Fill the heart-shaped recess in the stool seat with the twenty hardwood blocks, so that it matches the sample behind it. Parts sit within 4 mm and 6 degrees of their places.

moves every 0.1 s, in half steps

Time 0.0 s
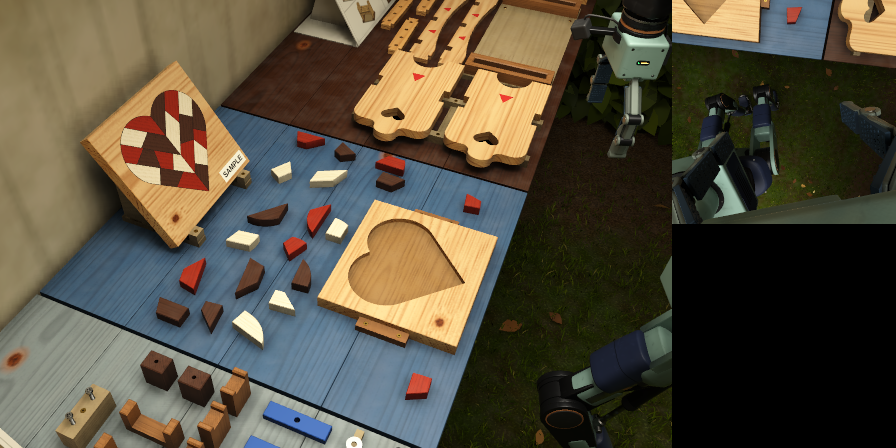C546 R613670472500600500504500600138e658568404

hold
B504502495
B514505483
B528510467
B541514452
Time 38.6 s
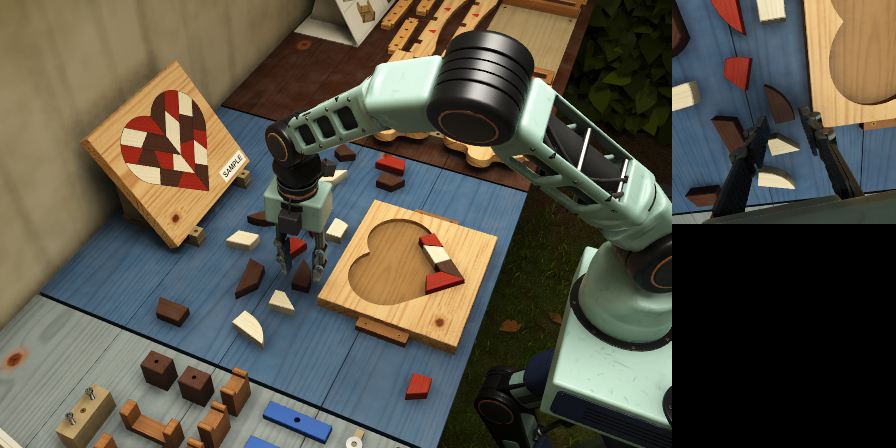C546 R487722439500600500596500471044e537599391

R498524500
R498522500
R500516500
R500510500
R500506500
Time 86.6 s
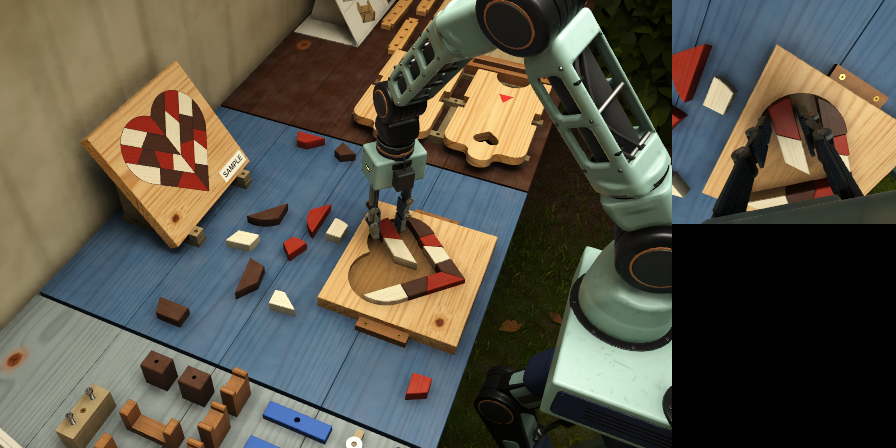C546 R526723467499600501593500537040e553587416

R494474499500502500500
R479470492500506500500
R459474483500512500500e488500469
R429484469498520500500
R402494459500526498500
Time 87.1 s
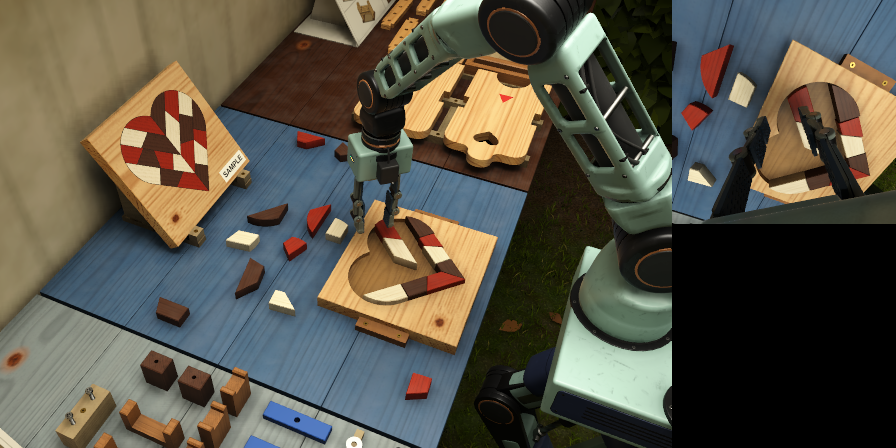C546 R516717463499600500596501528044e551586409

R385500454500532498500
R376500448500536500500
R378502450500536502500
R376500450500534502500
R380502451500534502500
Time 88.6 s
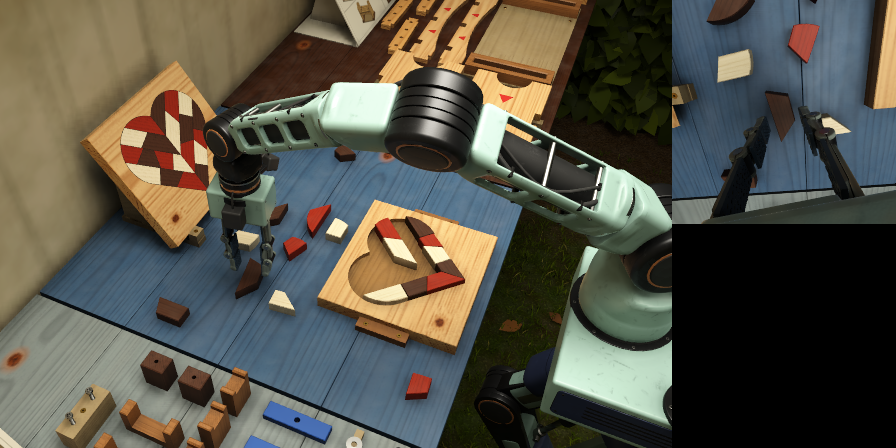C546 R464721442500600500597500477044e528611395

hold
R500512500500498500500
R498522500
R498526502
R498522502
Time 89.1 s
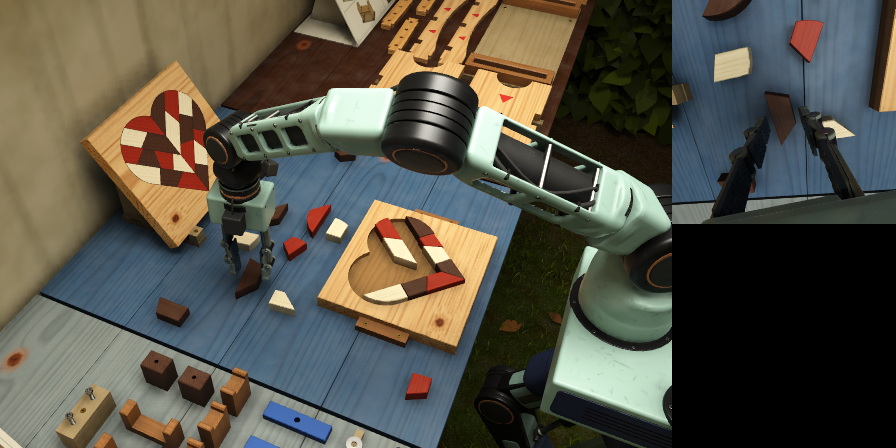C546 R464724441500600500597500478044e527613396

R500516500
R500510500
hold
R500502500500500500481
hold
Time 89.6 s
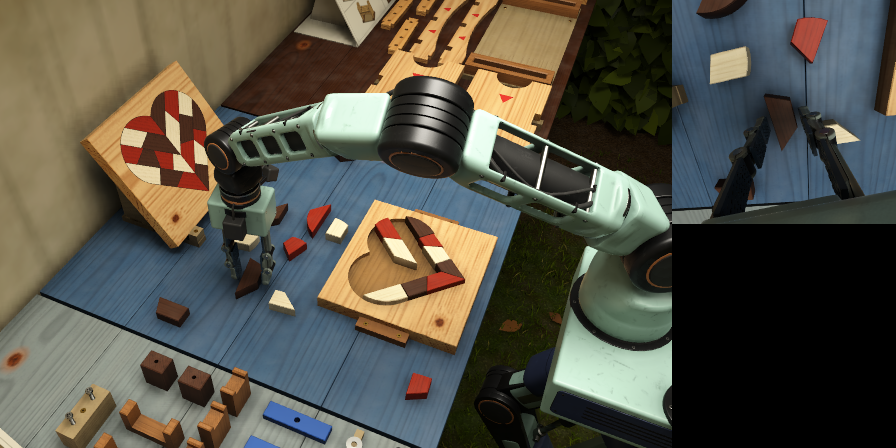C546 R464727442500600500597500478042e526615396

hold
R500500500
R500498500
R500486500500498500500
R504472501500496500493e507486493
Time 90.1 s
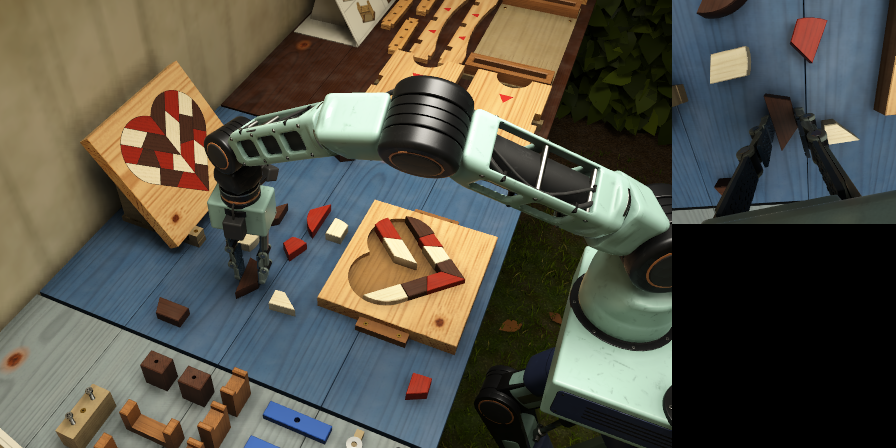C546 R464726442500600500598500478030e526614396

R514460501500486500504e516472493
R528458502500472500500e527458497
R551458502500450500500e538442504
R569464502500432500500e549434508
R581474504500420500500e554434515
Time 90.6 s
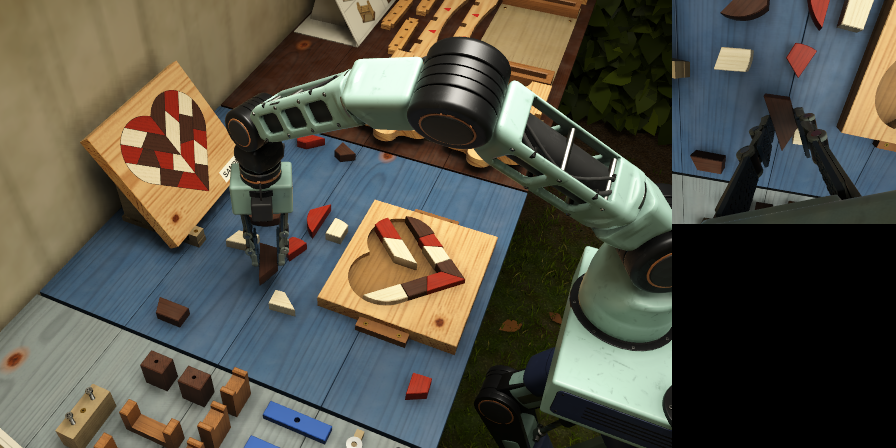C546 R474716442499600501599501514030e535601396

R587486504500412498500
R587494504500412498500
R587498504500412498500
R587500506498412498500
R587500504500412498500
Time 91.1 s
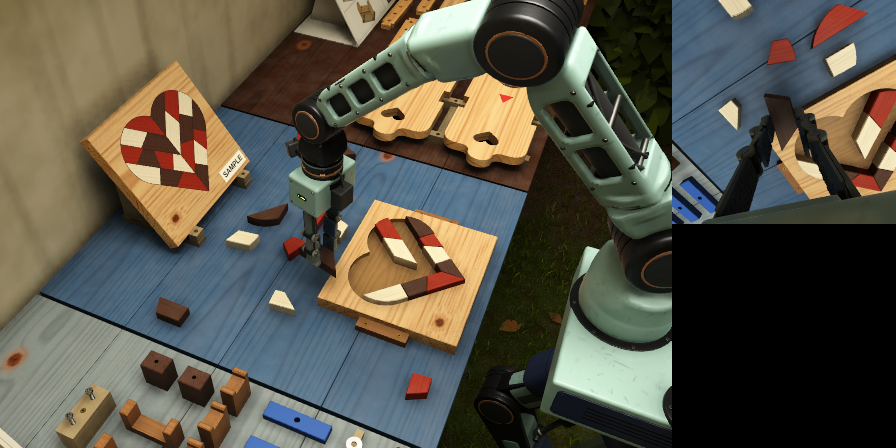C546 R498714444499600500557500582030e551586403

R587500504500410498500
R587498504500412498500
R581500504500418498500
R575502503500424498500
R557506502498442498500
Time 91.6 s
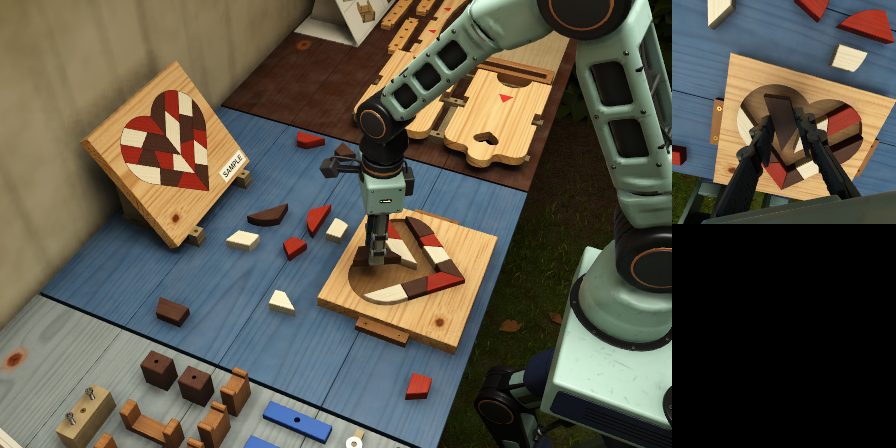C546 R518714444499600500488499599030e566577410

R538510502498460500500
R518512502500480500500
R508510502
R502506500500498498500
hold
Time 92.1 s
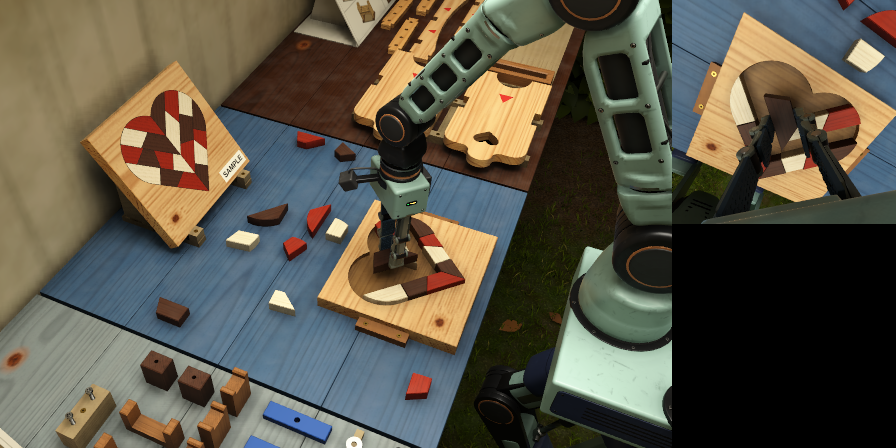C546 R526717445500600500463500593030e568577412

hold
R500500500
R500504500
R498508502502502500500
R498510502
R500510500
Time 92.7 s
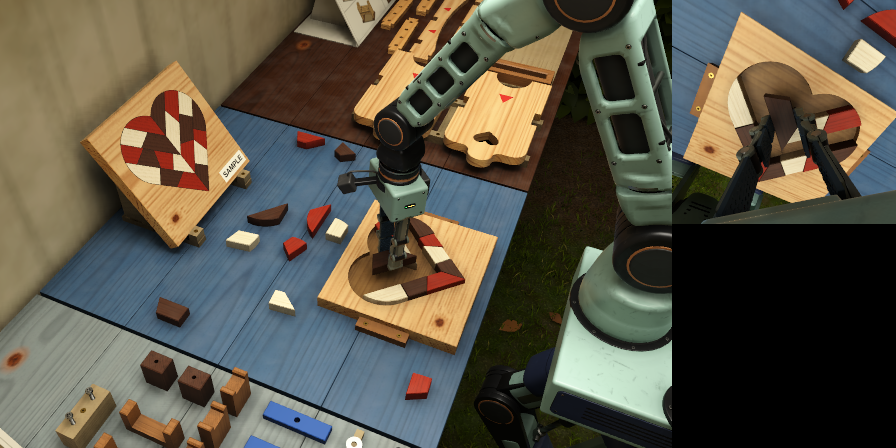C546 R525718445500600501464499593030e567578412

R502510500
R502508502
R502506502
R500506502
R500508500
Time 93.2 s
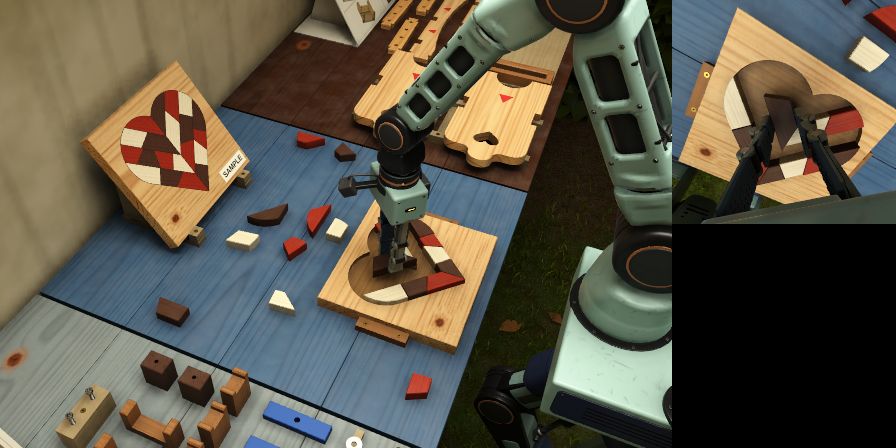C546 R526720446500600501464499593030e565579413

R500508500
R500508500
R500508500
R500510500
R500510500
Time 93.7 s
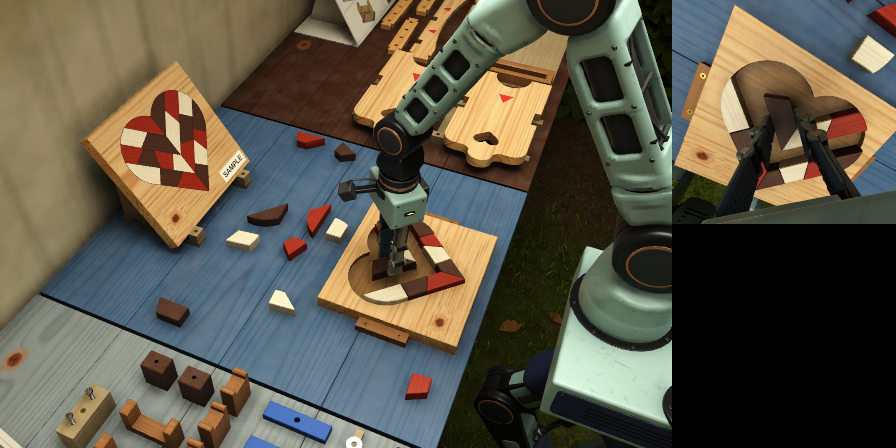C546 R526723446500600501464499593030e564580414

hold
hold
hold
R500500500500500500510
R500500500500500500509
hold
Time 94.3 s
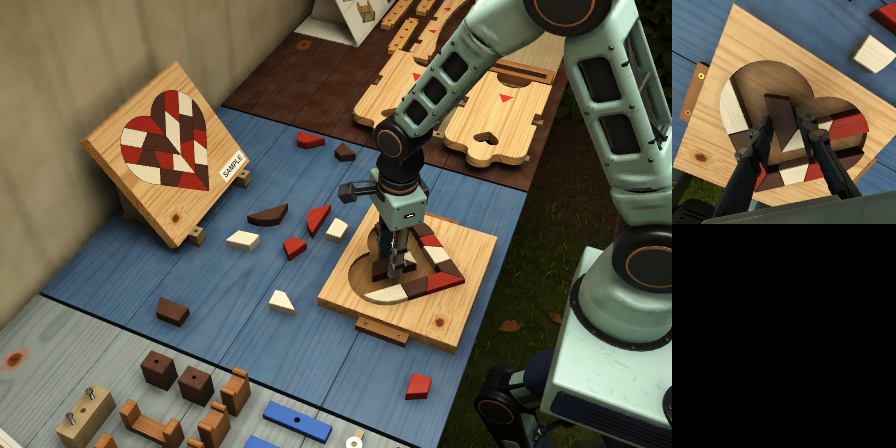C546 R526723446500600501464499593034e563580414

hold
R500492500500500500504
R500480500
R487472503500504500500
R467470510498510500500e495500487
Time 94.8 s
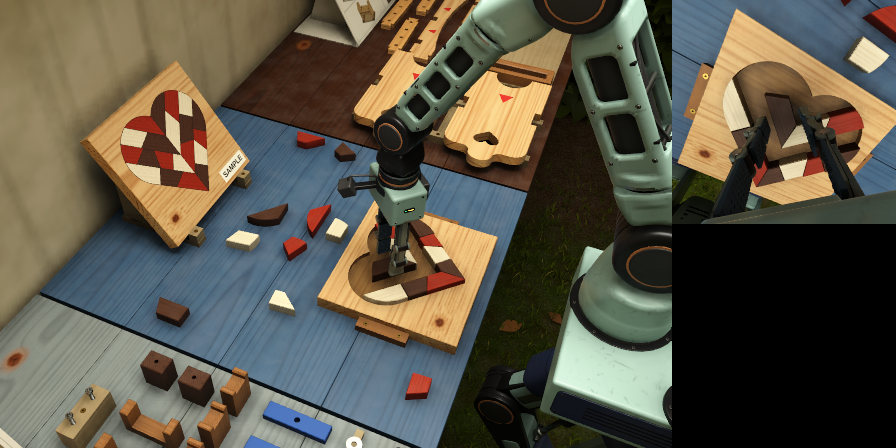C546 R525720446499600501465499594044e565579413

R437478520498516500500
R405490527500526500500
R381498535500532500500
R366500538500536500500
R363502539500538500500
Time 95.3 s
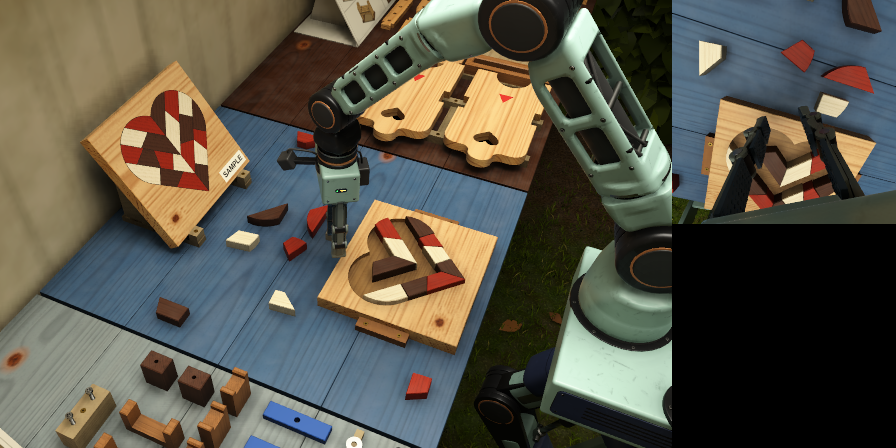C546 R498716454500600500489500599044e550588413

R363502539500538500500
R363502539500536502500
R372504537502534502500
R393508531502530502500
R424516523501520504500
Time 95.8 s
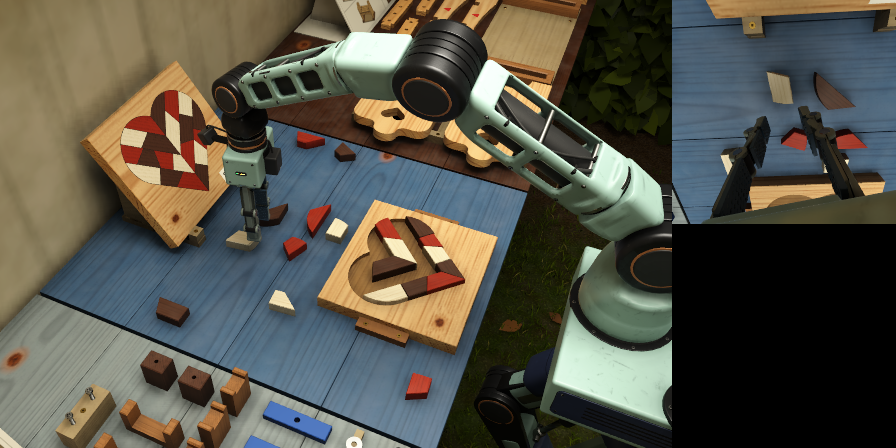C546 R466717462502600500519500598044e530613419

R454520515501512504500
R480518506
R495512503
hold
hold
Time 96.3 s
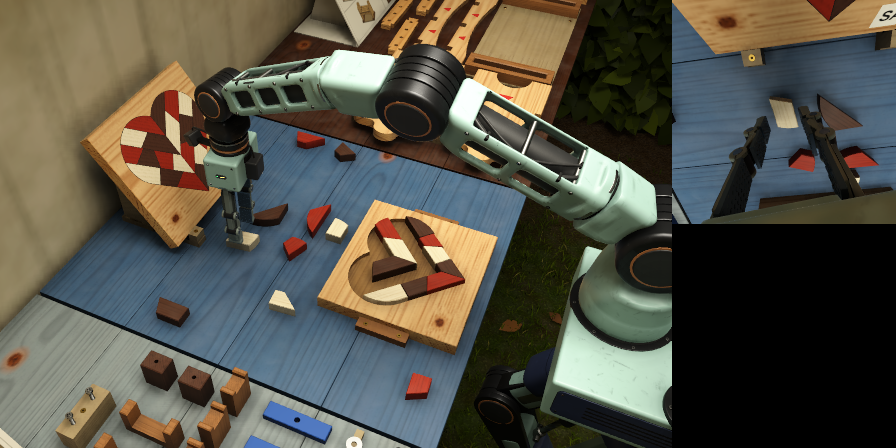C546 R458721465500600500527500596044e527620421

hold
R500512500
R500522502500502500500
R502526502
R500520502
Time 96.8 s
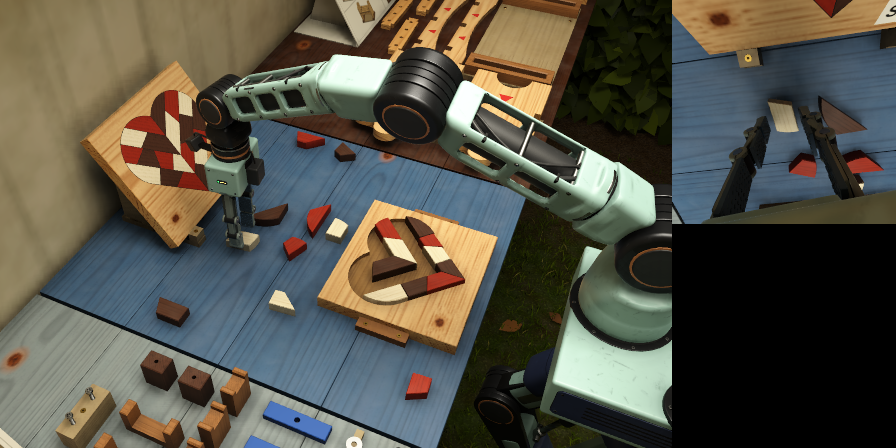C546 R458725465500600500528500596044e527622421

R500516500
R500512500
hold
R500502500500500500481
hold
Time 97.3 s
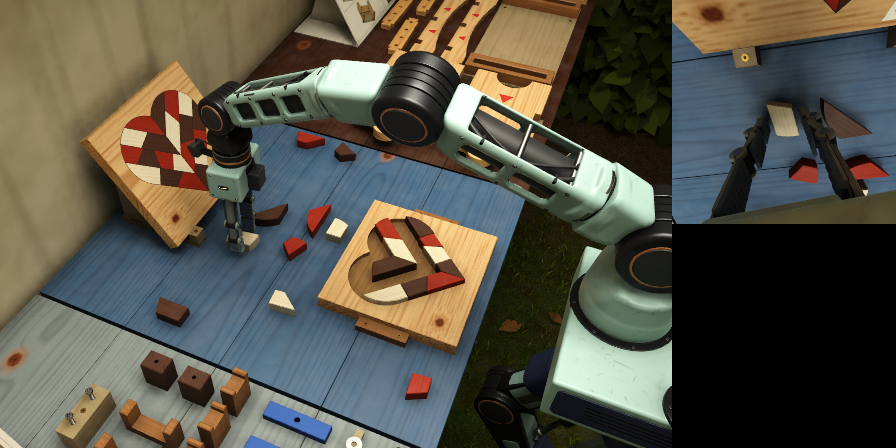C546 R458727465500600500528500596043e526623422

hold
hold
hold
hold
R500498500500500500493
R500490500500500500504
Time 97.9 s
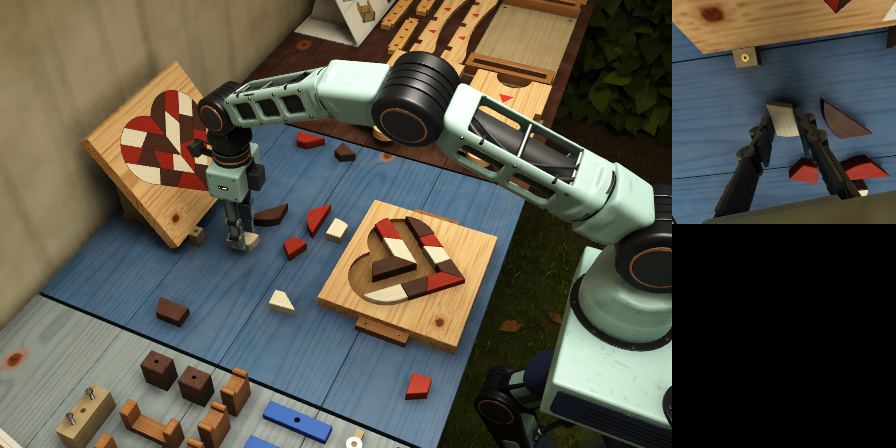C546 R458727465500600500528500596030e526623422

R502480498500502500500
R511474494500514500500
R522472490500530500500e509464475
R538472483500550500500e514452464
R552472476500566498500e521444457
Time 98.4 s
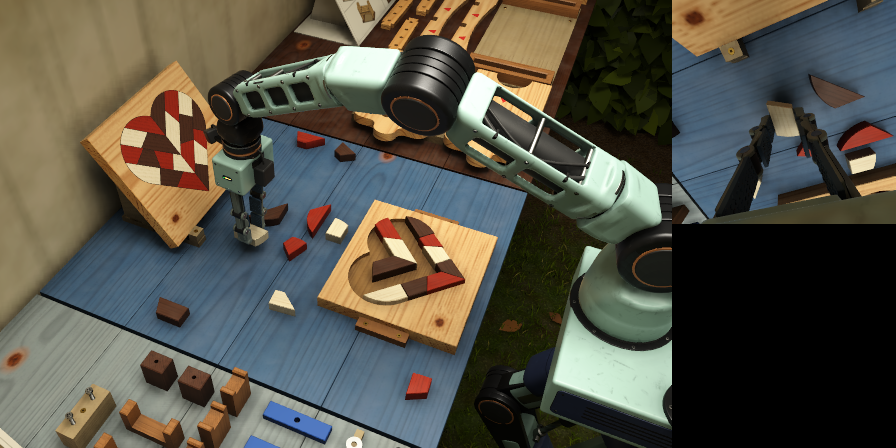C546 R463721463499600500548500588030e529615417

R563472470500580498500e524442452
R566474469498586498500e527446450
R565478471498586498500e527452450
R567482471500588498500e527456450
R566490469500586498500e524464452
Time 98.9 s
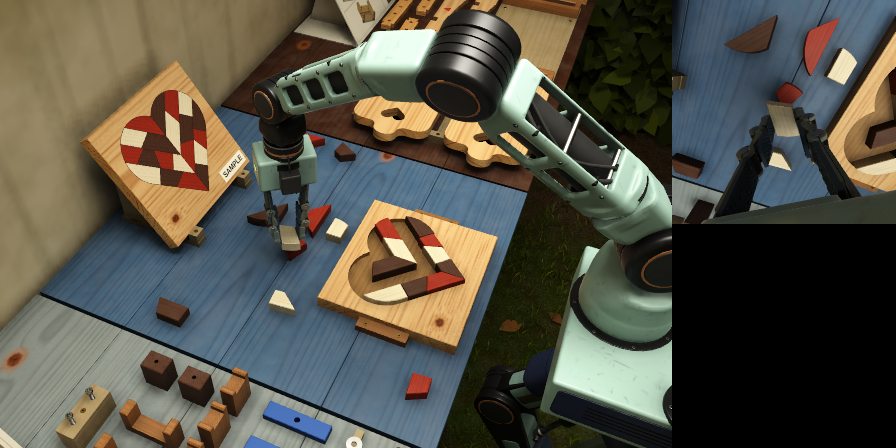C546 R482714454499600500598501519030e536600403

R565496471498586498500e524470452
R567498471498588498500
R567500471500588498500
R568500469500588498500
R566500469500588498500
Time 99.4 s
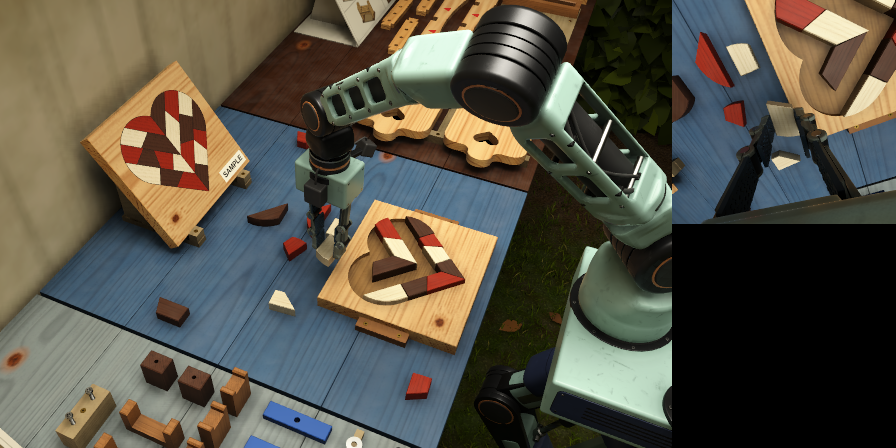C546 R500714446499600500581501441030e544592391

R563500472500584498500
R559502473500576498500
R543506480500558498500e510496469
R529510488498538498500e501504478
R513512495498518498500e494506491
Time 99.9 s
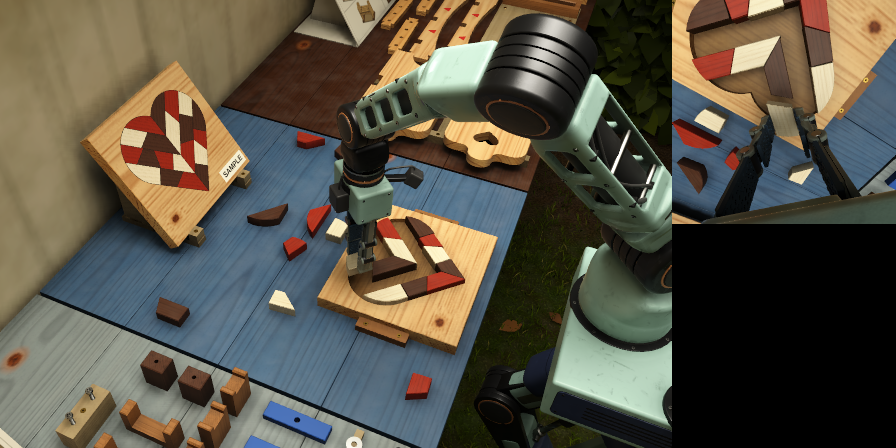C546 R512715441500600501540501408030e548590383

R507512497500508500500e495504497
hold
R500502500
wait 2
R498502500
R498506498
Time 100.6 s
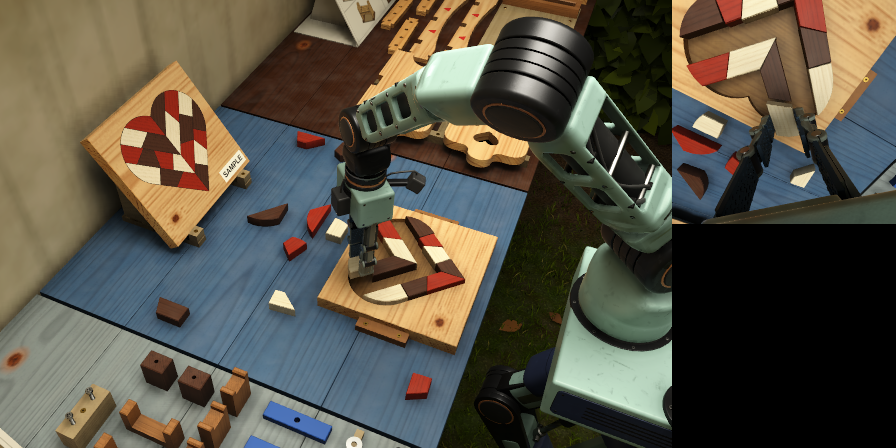C546 R513717441500600500536500407030e547590382

R498510498500500502500
R500510498
R500510498
R502508498
R502508500
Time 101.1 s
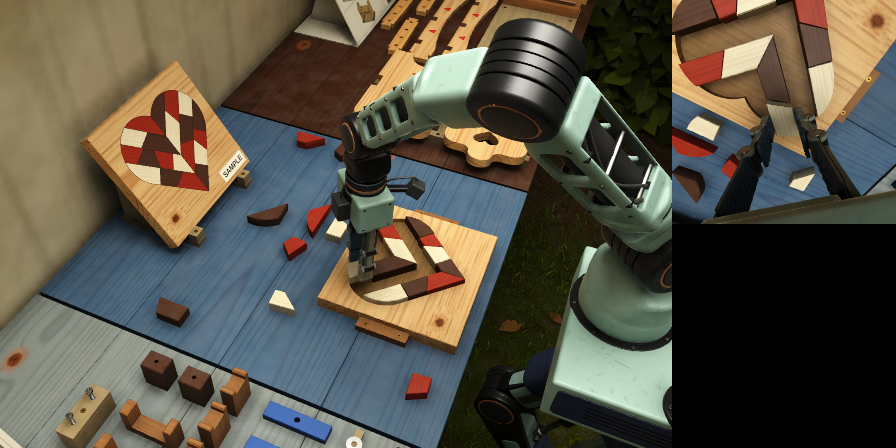C546 R512719440499600500536501407030e546591383

R502506500
R502506500
R502508500
R500510500
R500510500
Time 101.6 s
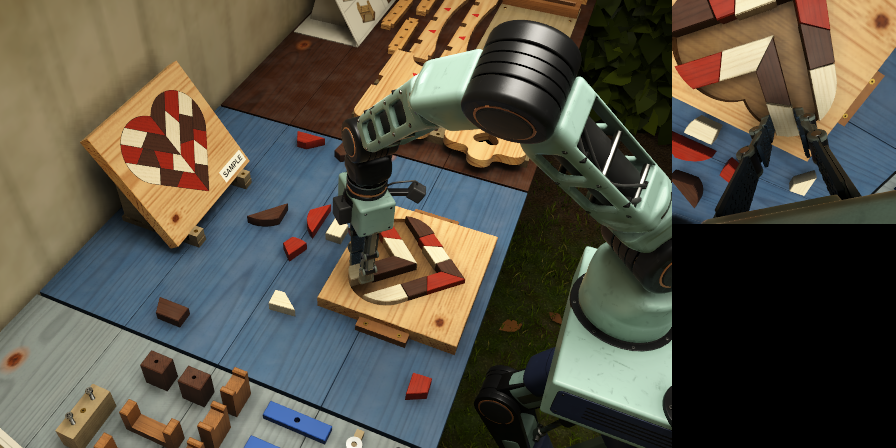C546 R513722440499600500536501407030e545592384

R500508500
R500508500
R500506500
R500504500
hold
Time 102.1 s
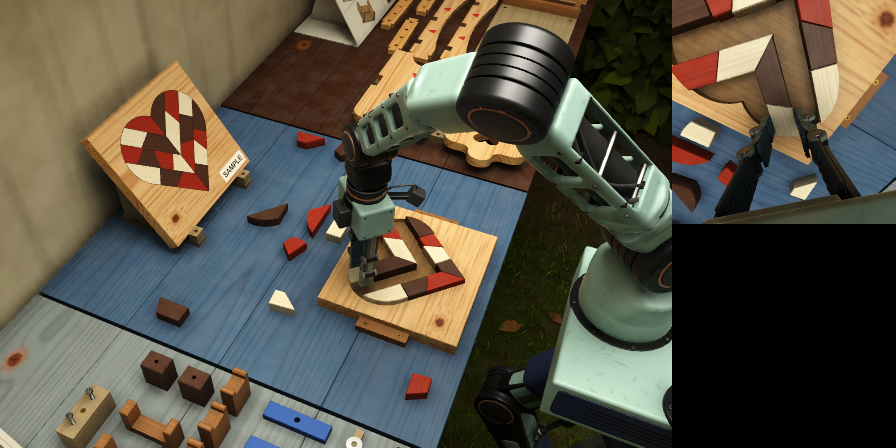C546 R513723440499600500536501407030e544593384

hold
R500500500500500500510
R500500500500500500509
hold
hold
R500498500500500500504
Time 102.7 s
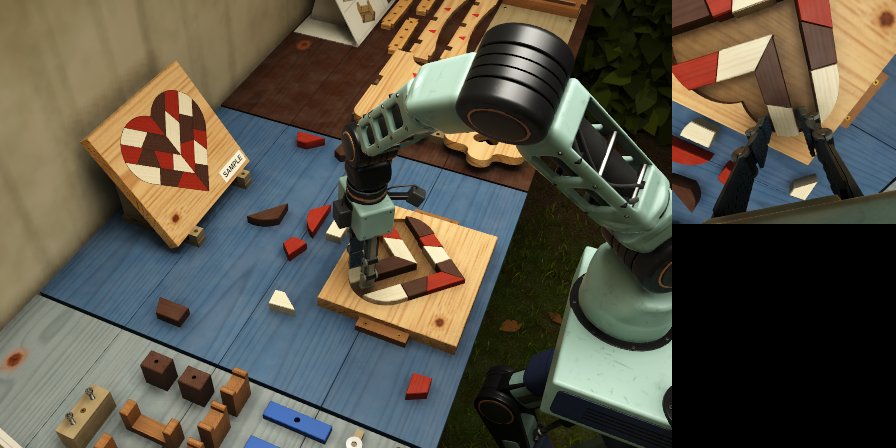C546 R513723440499600500536501407040e544593384

R500486500
R499474504500496500500
R494470519500484500500
R486472538498468500500
R478484567498446500500
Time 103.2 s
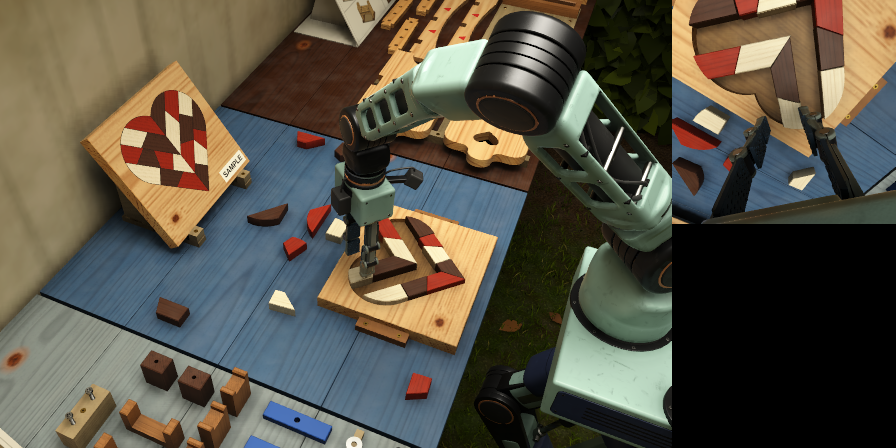C546 R511717444499600500548500412044e546590387

R471494592500426500500
R465500609500412500500
R464500613500406500500
R464500617500404502500e481536594
R463500619502402502500
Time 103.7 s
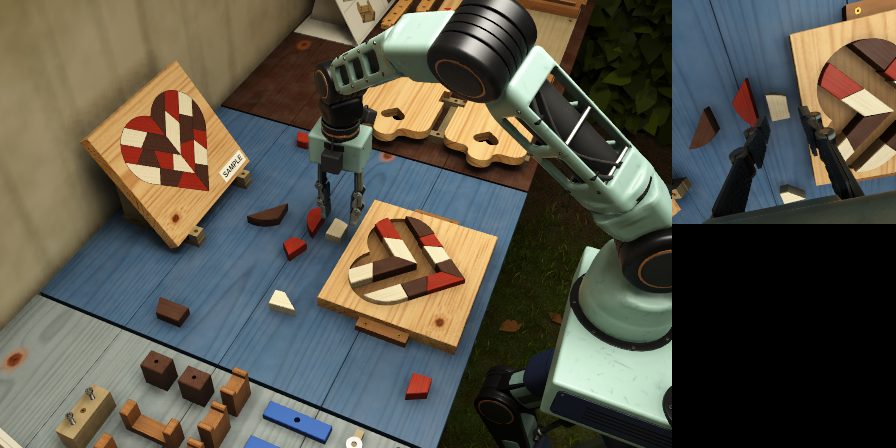C546 R503717469501600499594499465044e539598411

R463500619502402502500
R464500615502404502500
R464500617502404502500
R462500615500404502500
R463502609500410502500
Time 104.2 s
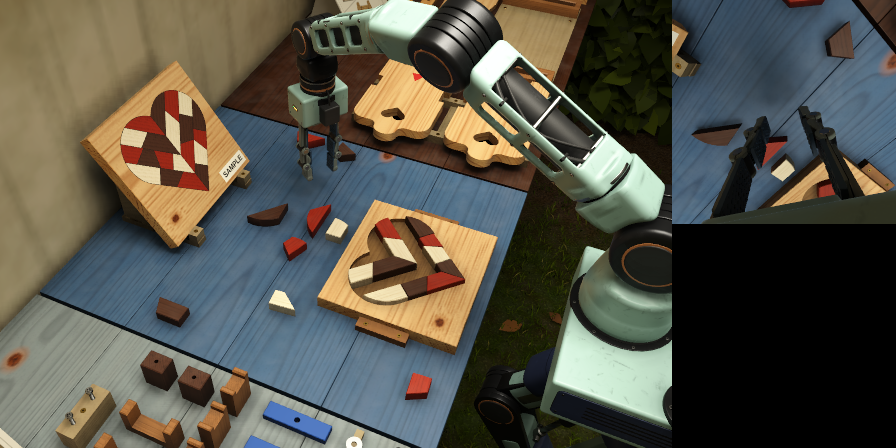C546 R493717502501600499585499553044e538614438

R467504599501420504500
R474510578501438504500
R483518554502456502500
R488520528502476502500
R494516509502492502500
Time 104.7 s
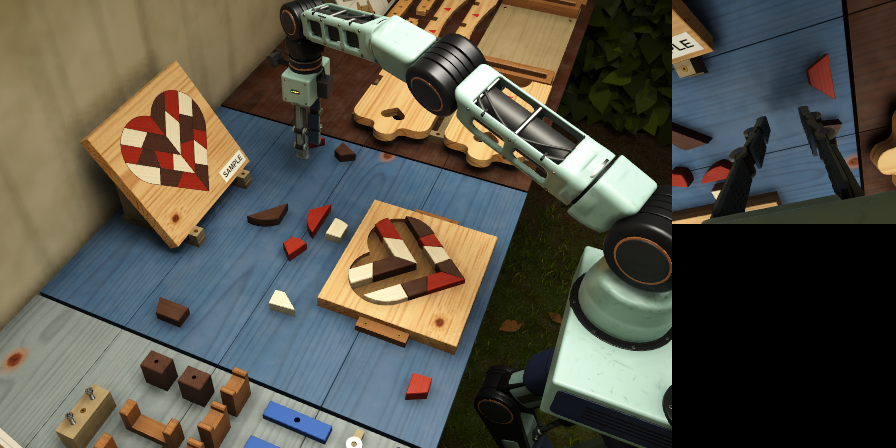C546 R487720523501600499539501592044e541637456

R496508501
hold
hold
R500500500
hold
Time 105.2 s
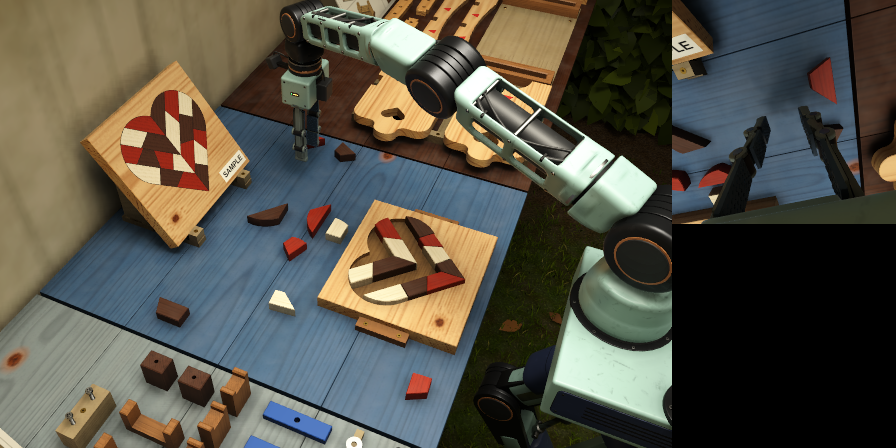C546 R486721523500600500539500592044e541637456

B503496500
B507488500
B512479500
B515474500
B516474500
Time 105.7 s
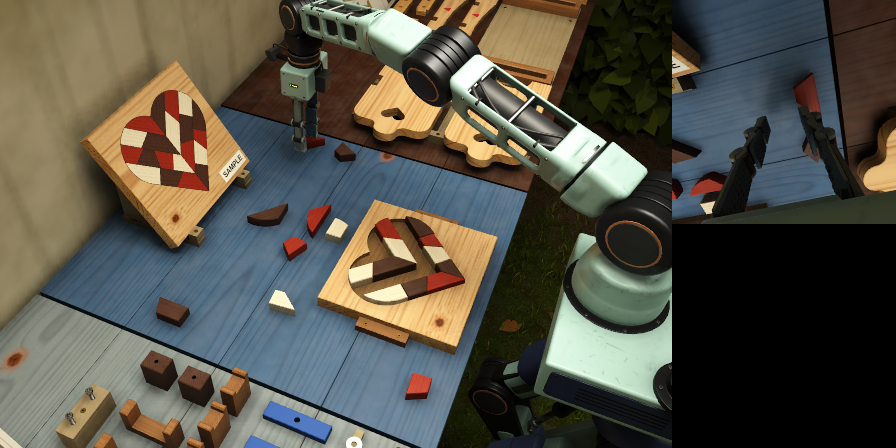C546 R485721530500600500539500592044e540637465

B514477500
B511483500
B505492500
hold
hold
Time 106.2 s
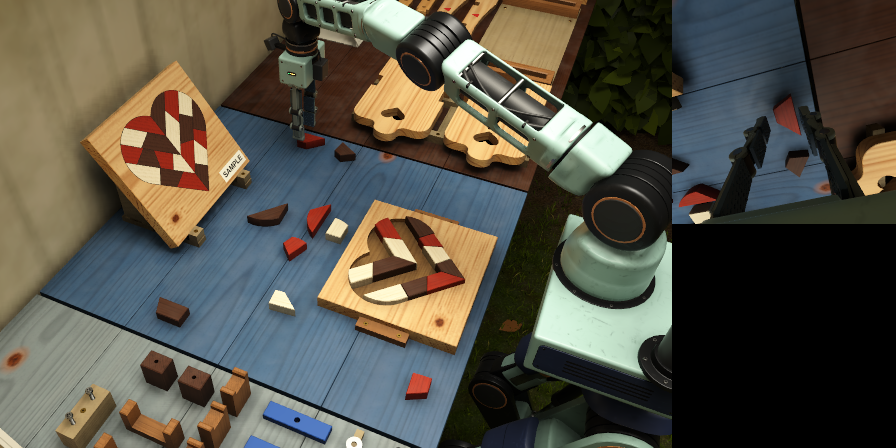C546 R484721541500600499539501592044e539637473

hold
hold
hold
R502504500
R504510503
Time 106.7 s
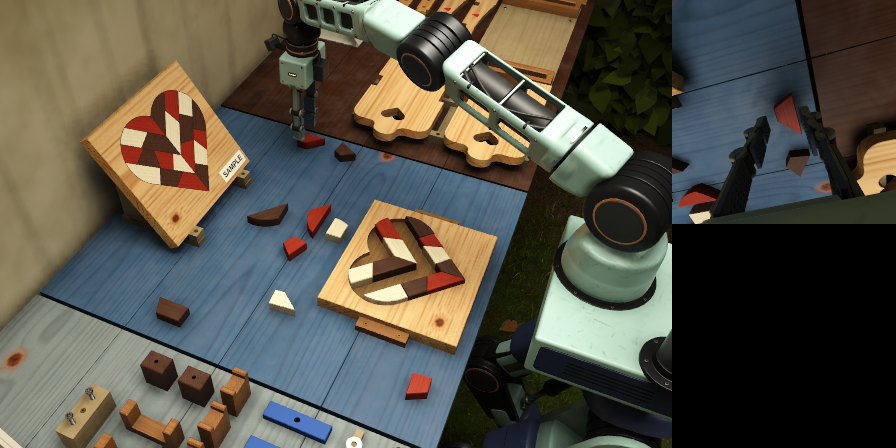C546 R484721540500600500539500592044e539637473

R504514503
R504514503500498500500
R502516500
R502516500
R500514500
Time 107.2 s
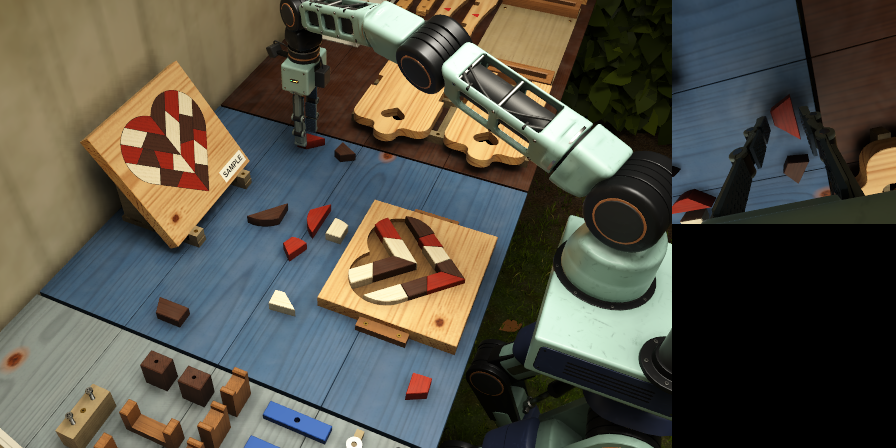C546 R485725541500600500538500592044e539638474

R500510500
R500506500
R500502500500500500481
hold
hold
